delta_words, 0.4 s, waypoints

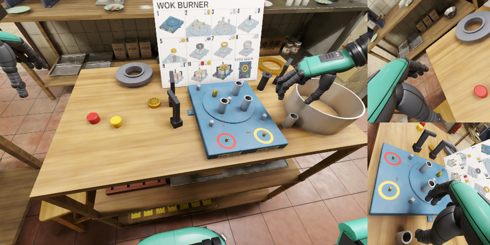R 329 300 343, -1 100 1, -95 -1 31, 58, tips 15 10 125, 23 83 125, 6 83 125, -10 40 66, -21 40 59. L -374 247 338, 0 100 0, 18 0 -98, 96, tips 15 12 123, 21 -106 124, 4 -106 125, -13 -107 122, -28 -104 102. Base. Head -10 42. Camera 426, 2 78 63, 100 -3 0

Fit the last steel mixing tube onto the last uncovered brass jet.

R right 38 down 42 near 4 tipnear 1 cw 2 open 1t500499500i500500500m500500500r500500500l500499501 L left 1 cw 1 B500499500
